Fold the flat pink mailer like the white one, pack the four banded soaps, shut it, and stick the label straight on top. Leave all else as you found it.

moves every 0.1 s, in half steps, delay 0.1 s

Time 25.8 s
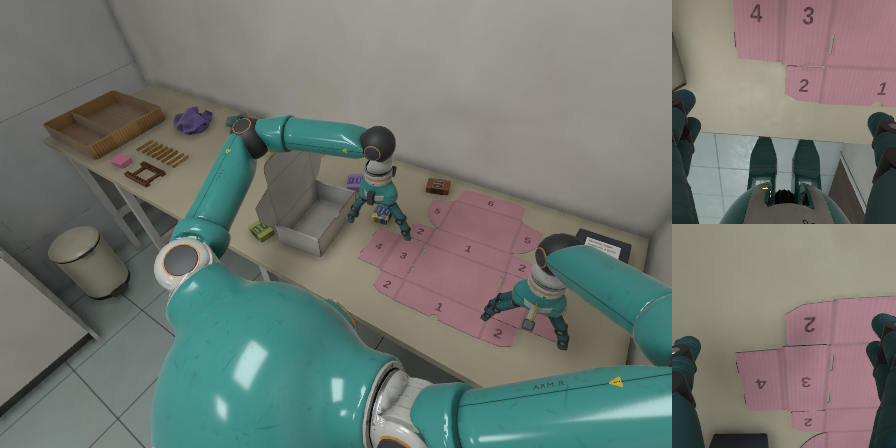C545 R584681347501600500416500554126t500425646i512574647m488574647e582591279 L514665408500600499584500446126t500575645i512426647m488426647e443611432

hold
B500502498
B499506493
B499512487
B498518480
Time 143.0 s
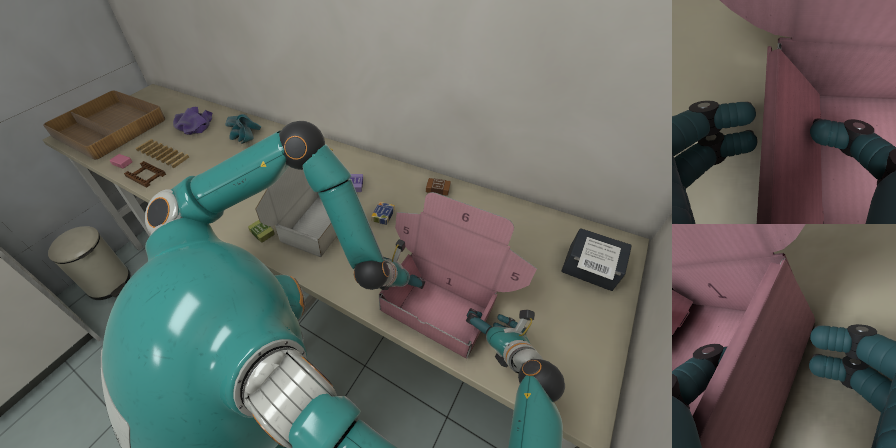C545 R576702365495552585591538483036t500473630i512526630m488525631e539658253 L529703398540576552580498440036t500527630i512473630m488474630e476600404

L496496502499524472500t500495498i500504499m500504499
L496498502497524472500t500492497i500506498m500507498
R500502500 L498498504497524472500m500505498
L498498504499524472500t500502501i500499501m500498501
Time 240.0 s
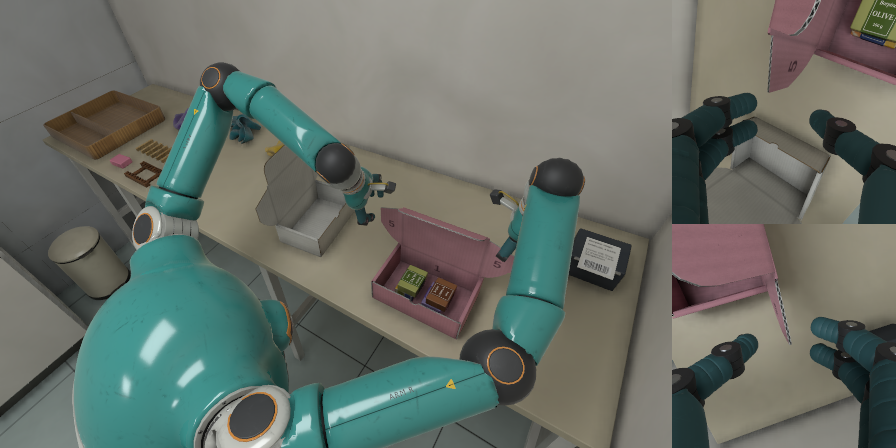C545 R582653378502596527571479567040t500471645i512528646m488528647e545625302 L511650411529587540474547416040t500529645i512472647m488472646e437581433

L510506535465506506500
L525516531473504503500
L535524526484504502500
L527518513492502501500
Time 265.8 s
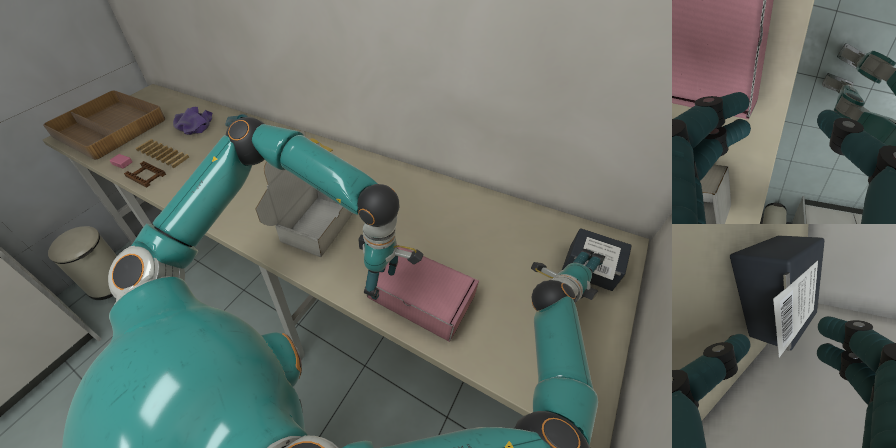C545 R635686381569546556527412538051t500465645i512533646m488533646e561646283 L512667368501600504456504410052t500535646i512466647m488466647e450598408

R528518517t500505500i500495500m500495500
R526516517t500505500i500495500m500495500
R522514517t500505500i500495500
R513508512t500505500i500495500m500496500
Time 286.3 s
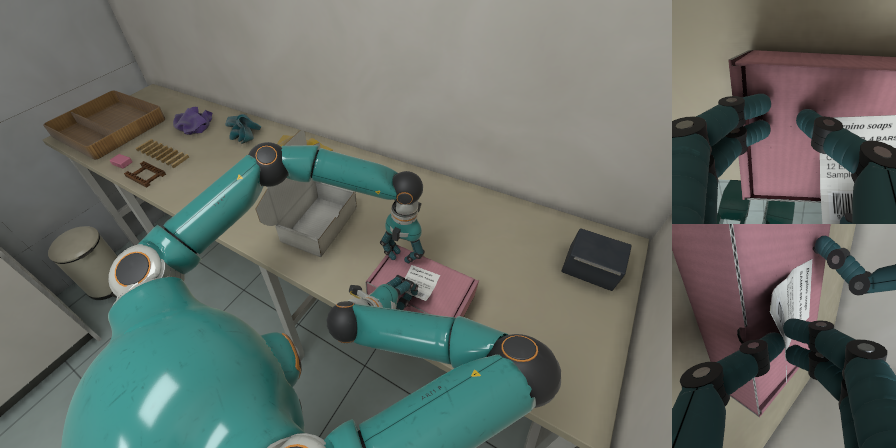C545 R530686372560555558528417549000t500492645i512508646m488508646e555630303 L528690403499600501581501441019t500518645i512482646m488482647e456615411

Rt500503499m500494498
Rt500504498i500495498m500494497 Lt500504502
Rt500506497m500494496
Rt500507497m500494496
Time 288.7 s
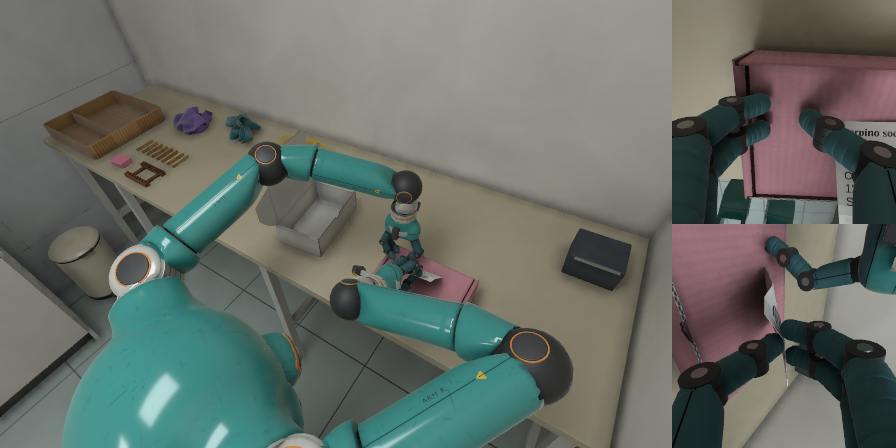C545 R532673376560554558528417549000t500492644i512506645m488507644e555622301 L528689404499600501581501441023t500522647i512482647m488482647e455614411

R505474513494504501500 L479446528499500474500t500496498
R510476521494506503500 L472450535498498468500t500495498
R515484528492506503500 L474458535497498470500
R521492531492506503500 L486476521498498482500
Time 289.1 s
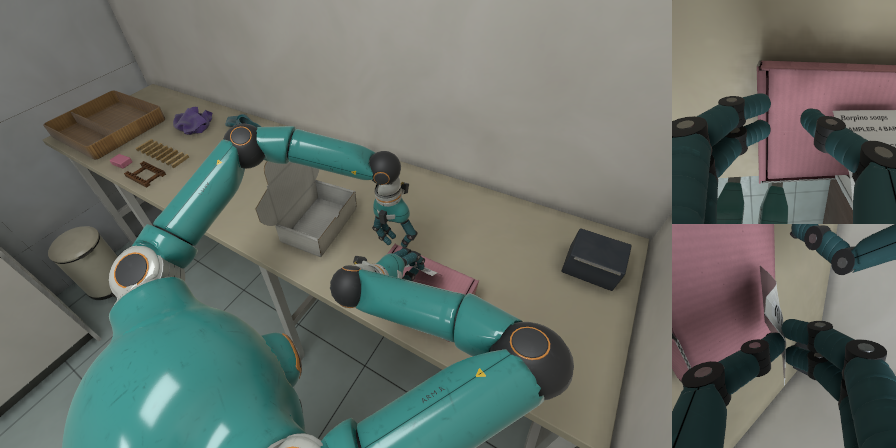C545 R534669379561557555530419551000t500493645i512506645m488507645e554618302 L524678409517599500580486442022t500521646i512482647m488482647e441606419

R519494528494504503500 L497494506499500494500
R512498517 L502502498
hold
hold
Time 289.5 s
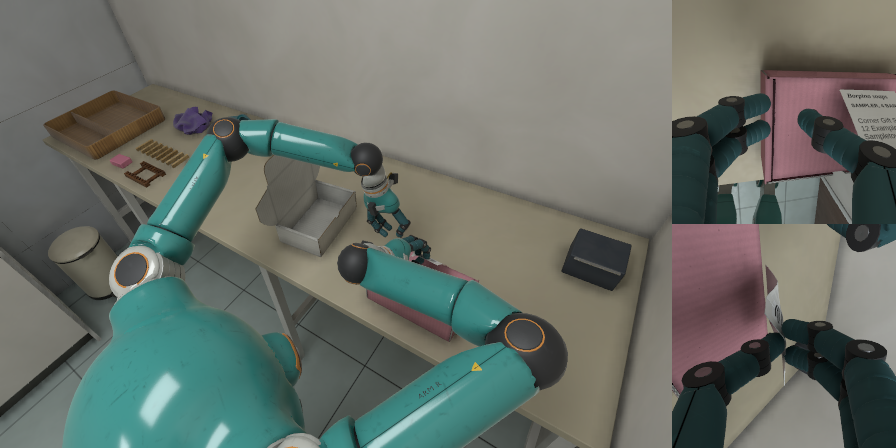C545 R537667384561561550534422553000t500493645i512506645m488507645e553617304 L523675412525597499579479442020t500519646i512482647m488482647e435605422

hold
hold
hold
R500502498 L500502502
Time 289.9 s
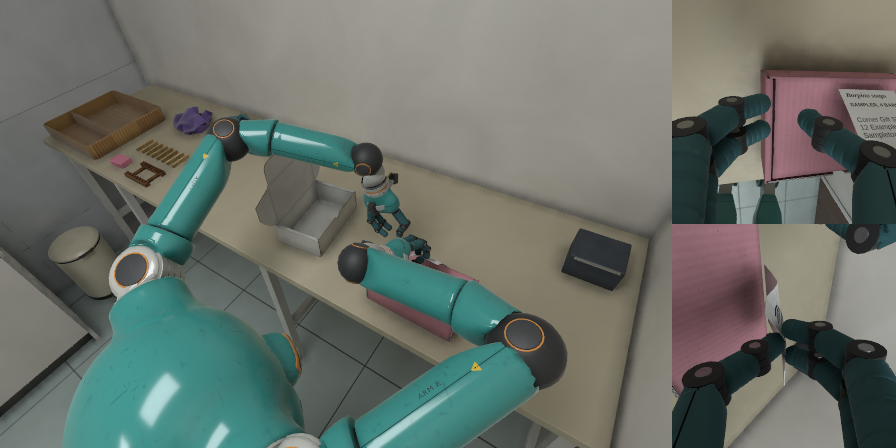C545 R537667384561561551533422553000t500493645i512506645m488507645e553617304 L523674411525597499579479442020t500519646i512482647m488482647e435605422

hold
L500502502
hold
L500502500
hold
R498508498
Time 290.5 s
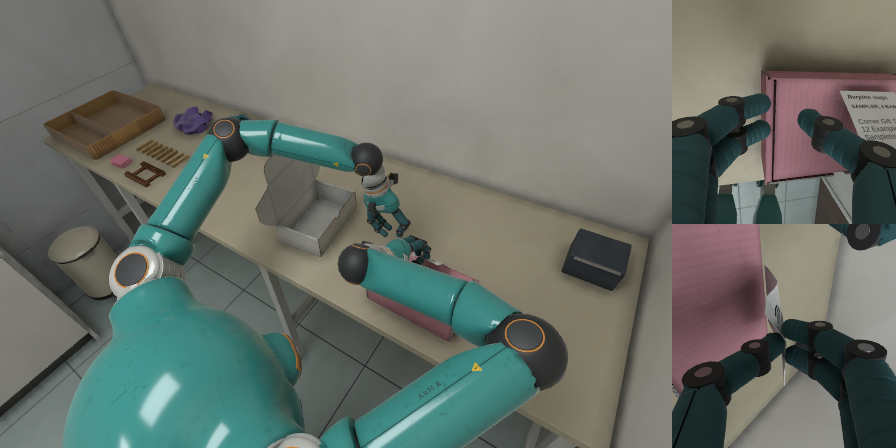C545 R537667384561561551533422553000t500493645i512506645m488507645e553617304 L523675412525597499579479442020t500519646i512482647m488482647e435605422

R495524493
R491532489
R488532483
R486532480500500502500 L511504491500500504500
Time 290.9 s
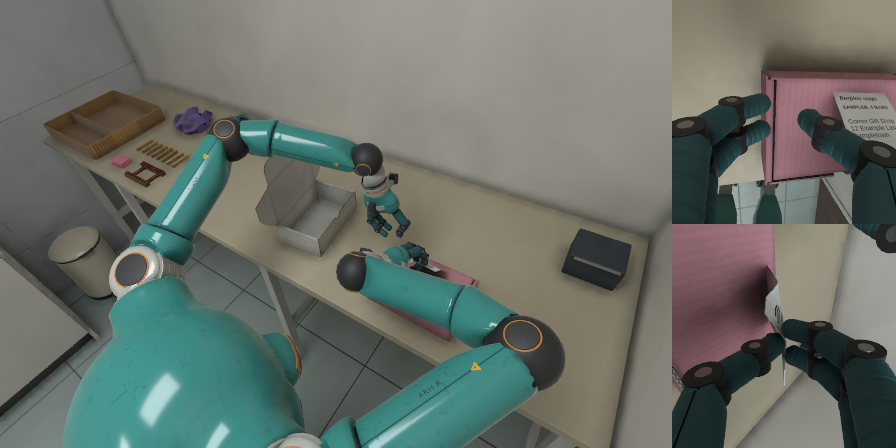C545 R536672383561561551533422553000t500493645i512506645m488507645e553620304 L523675412525597499579479442020t500519646i512482647m488482647e435605422

R488532481 L533510476501500512500
R492532483 L548516463502500516500
R494534485502500500500 L553518458502500516500
R493534489 L551518459500500516500
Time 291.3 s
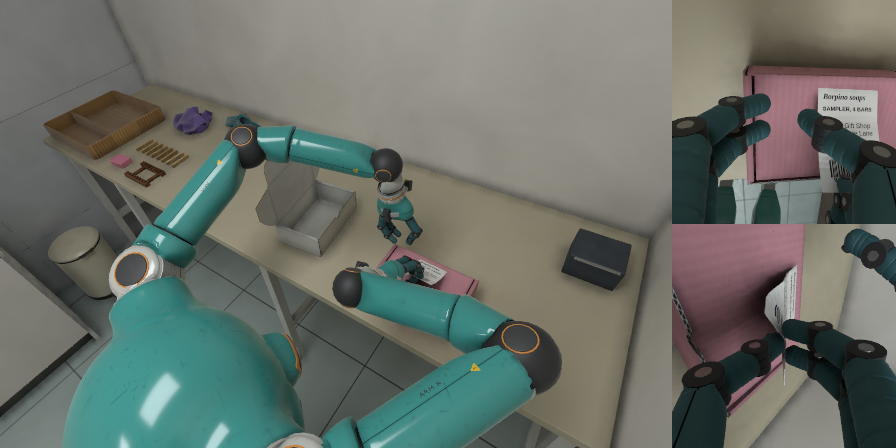C545 R534679379561561551534422553000t500493645i512506645m488507645e554624305 L530677406516599500581487442020t500519646i512482647m488482647e445607417

R493534493502500498500 L551516461502500518500
R496524496 L550518463502500518500
R500512498 L551518461502500516500
L538524468501500512500
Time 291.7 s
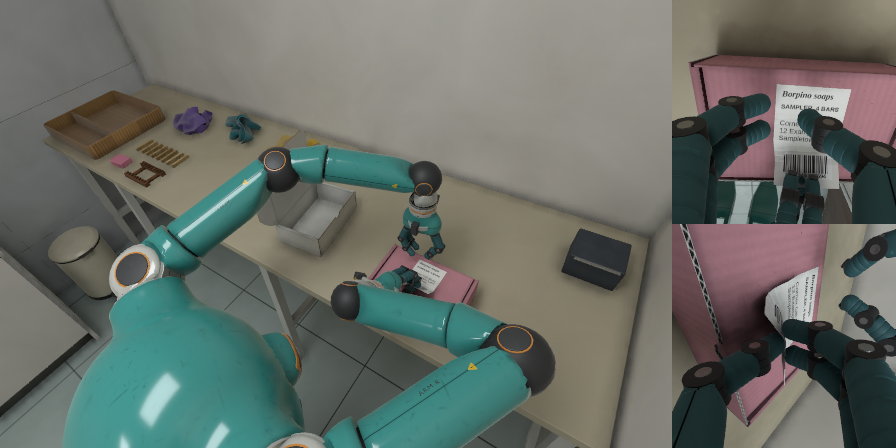C545 R532685377561560552533421552000t500493645i512506645m488507645e554628306 L540681397503600501582498442020t500519646i512482647m488482647e462613403

R500500500 L521532478501500506500
L507530491502500502500
L502516498
L502504500500500500500
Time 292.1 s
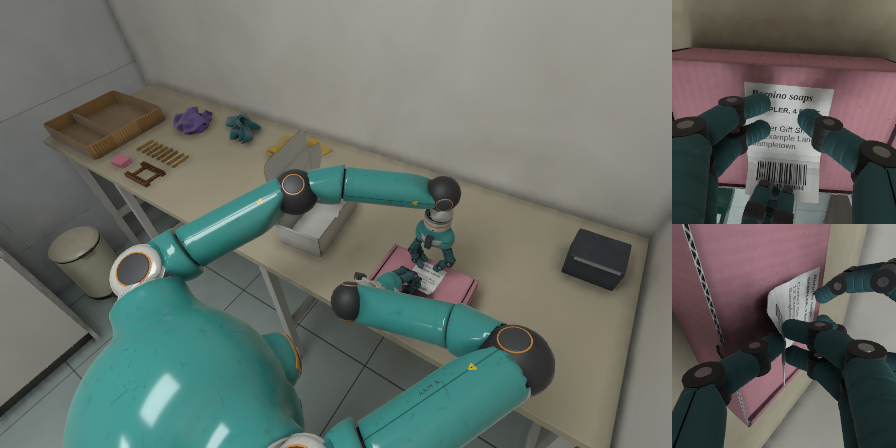C545 R533686377561560551533421552000t500493645i512506645m488507645e554629306 L544687393498600501581503442020t500519646i512482647m488482647e471620393

L500500500
hold
R500500500
hold
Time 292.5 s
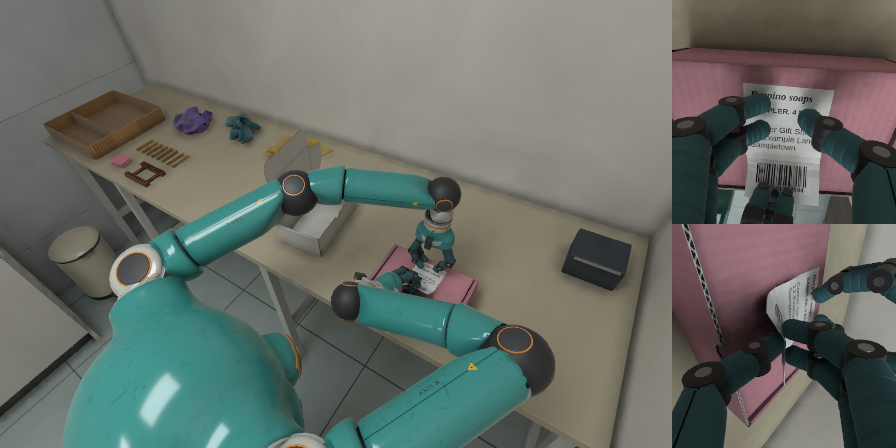C545 R533685377561560551533421552000t500493645i512506645m488507645e554629306 L544687393498600501581503442020t500519646i512482647m488482647e471621393

R500498500 L500498500
hold
L500498500
hold
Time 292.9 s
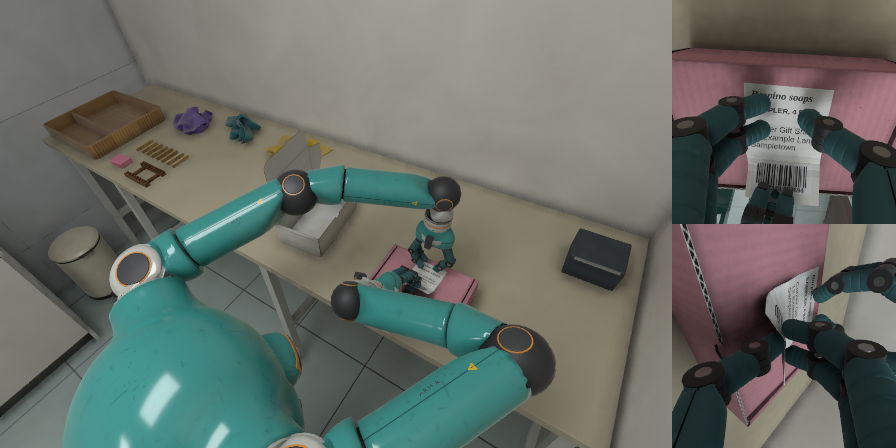C545 R533685377561560551533421552000t500493645i512506645m488507645e554628306 L544687393498600501581503442020t500519646i512482647m488482647e471621393

hold
L500512498
L502522498
L502526498
L500520500
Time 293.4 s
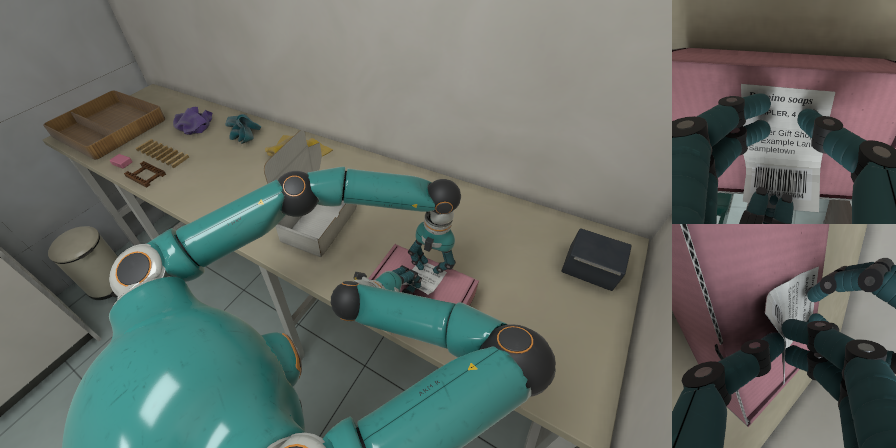C545 R533685377561560551533421552000t500493645i512506645m488507645e554628306 L544689393498600501581503442020t500519646i512482647m488482647e471622393

L498518502
L498516502t500502501
hold
hold
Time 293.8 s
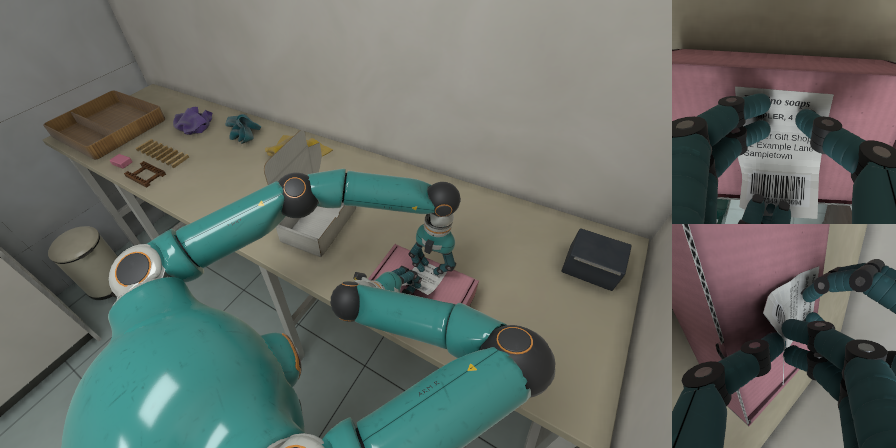C545 R532685377561560551533421552000t500493645i512506645m488506645e554628306 L545690392499600501581502442019t500518645i512482647m488482647e471622393

Lt500503501
hold
Rt500500499i500500501m500500501 Li500501500
R502496504t500500499i500500501m500500501 Lt500503502
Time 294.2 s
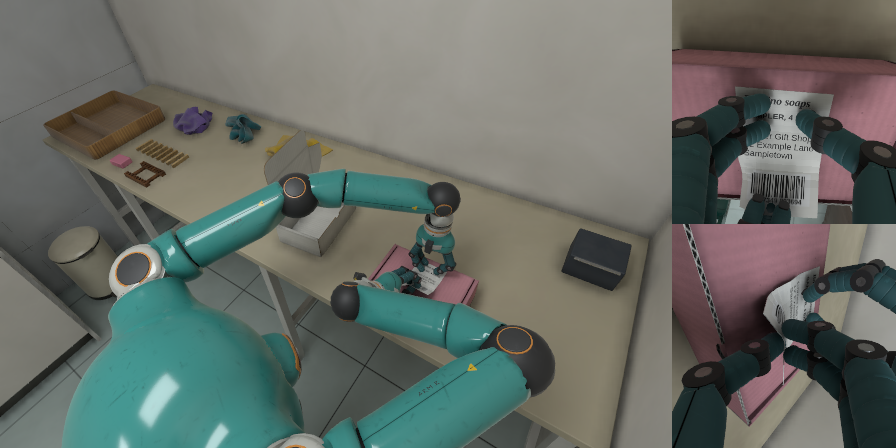C545 R532685377561560551533421552000t500493645i512506645m488506645e554628306 L545690392499600501581502442019t500518645i512482646m488482647e471623393

R503494506t500499500i500501500m500501500 Lt500504502
R503494506t500498500i500502499m500502499
R504494504t500497500i500504499m500504499
Rt500496500i500505500m500505500
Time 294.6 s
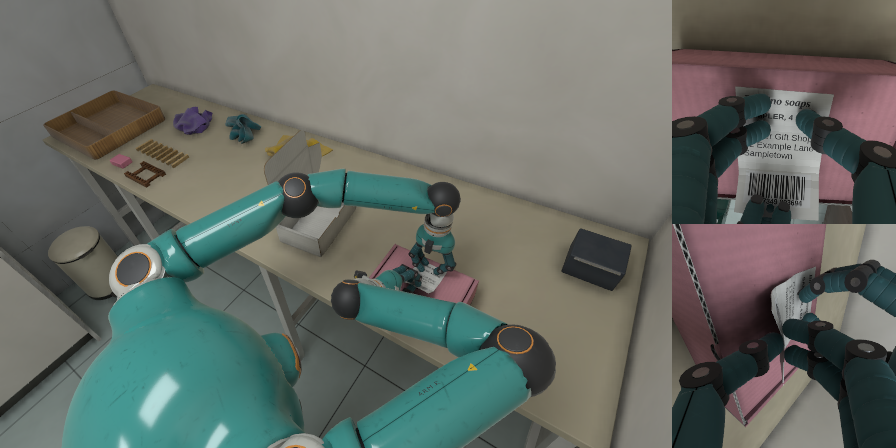C545 R533684378561560551533421552000t500491645i512507645m488507645e554628306 L545690392499600501581502442019t500518645i512482646m488482647e471622393

Rt500490500i500508501m500508501
Rt500489500i500507501m500507501 Lt500505503
Rt500490500 Lm500499500
R498500496t500494501i500503501m500503501 Li500500501
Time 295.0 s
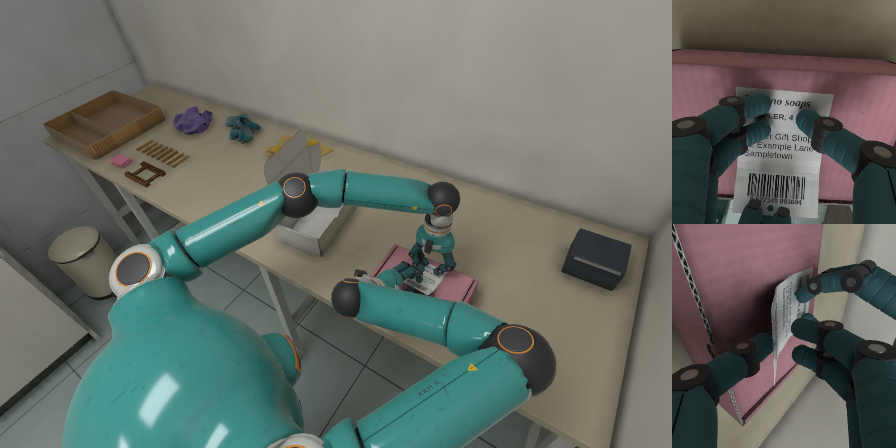C545 R533684378561560552533421552015t500482645i512515646m488515646e554628306 L545690392499600501581502442019t500518645i512482646m488482647e471622393

R495500491 Lt500506502
R492500485 Li500499500
R488498483t500501500m500501500 Lt500506502i500499500
R486498482t500502499 Lm500501500
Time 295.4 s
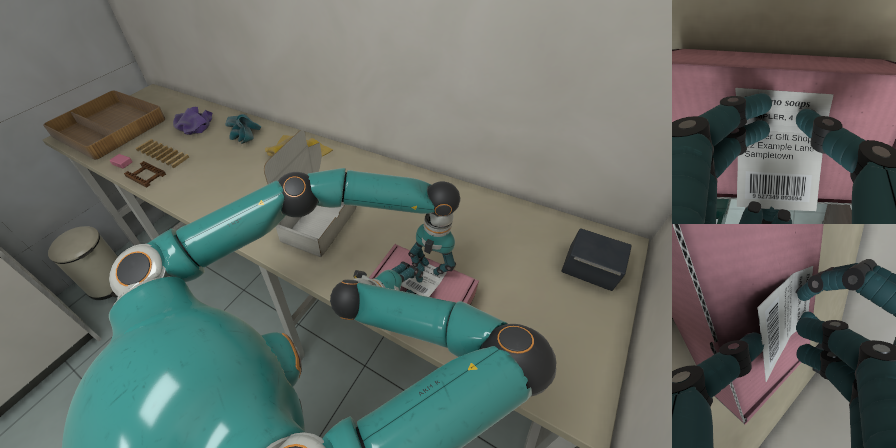C545 R532684377561560552533421552024t500476646i512517647m488517647e554628306 L545690392499600501581502442019t500518645i512483647m488481647e471622393

R489498487t500503499
R493500489t500504500 Lt500506502
R495500489t500503500
R497500494
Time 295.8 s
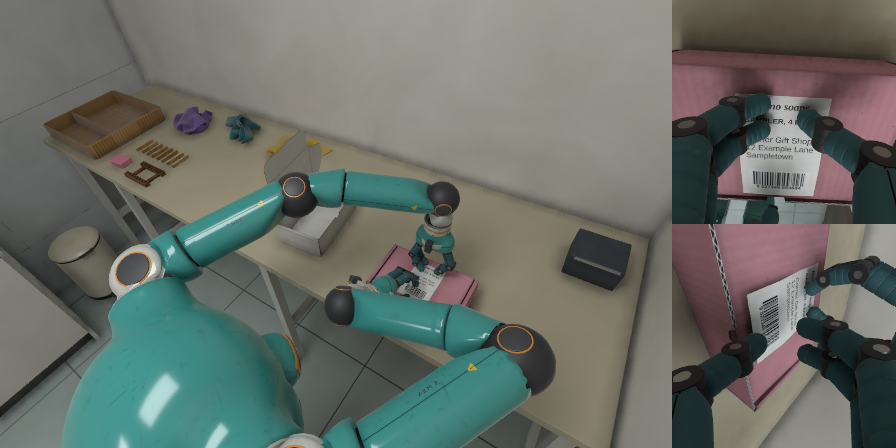C545 R530683373561560552533421552022t500479645i512518647m488518646e554628306 L545690392499600501581501442019t500519645i512482647m488482647e471622393

hold
hold
Lt500506503
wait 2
Lt500507502
R504502502
hold
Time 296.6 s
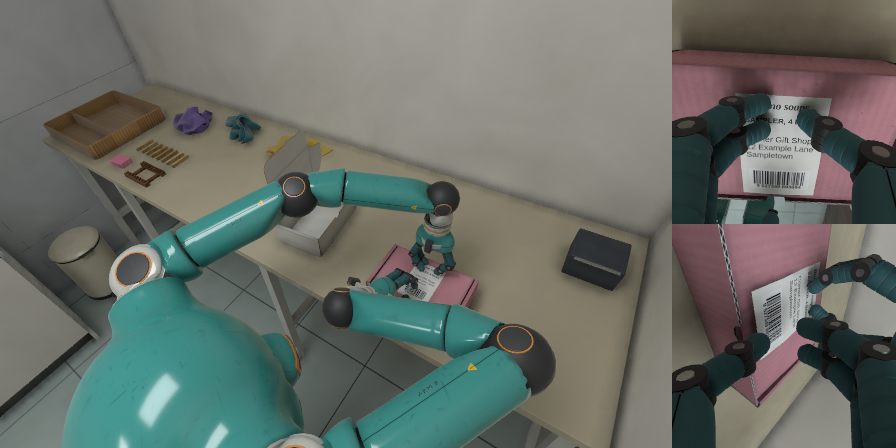C545 R529683373561560551533421552020t500481646i512518647m488518646e554627306 L545690392499600501581501442019t500519646i512482647m488482647e471622393

hold
hold
R502482478 L500500500500500502500
R511462455498500502500 L498488498500500500500
